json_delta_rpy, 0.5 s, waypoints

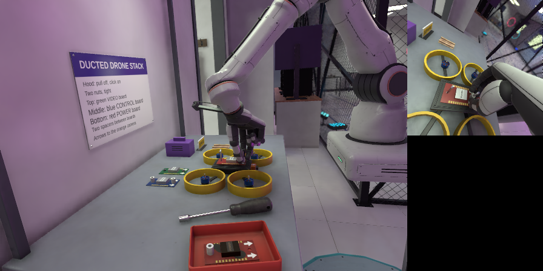R 493 75 921, -2 -2 -100, -34 -94 3, 13, tips 22 51 175, 33 88 177, 9 83 177, -14 57 90, -30 56 81. Base. Camera 383 887 1215, 28 -93 -25, -96 -27 -8

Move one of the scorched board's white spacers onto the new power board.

{"arm": {"position": {"x": -0.3, "y": 2.3, "z": 53.6}, "rotation": {"roll": 0.0, "pitch": 0.0, "yaw": 0.3}, "grip": 0.08, "thumb": {"thumb_x": 0.0, "thumb_y": 2.7, "thumb_z": -0.7}, "index": {"index_x": -0.5, "index_y": -1.2, "index_z": -0.5}, "middle": {"middle_x": 0.0, "middle_y": -0.3, "middle_z": 0.0}, "ring": {"ring_x": -0.9, "ring_y": 1.0, "ring_z": -7.5}, "little": {"little_x": 0.3, "little_y": 1.9, "little_z": -6.1}}, "base": {"forward": 0.1, "left": -0.2, "turn_left": 0.0}}
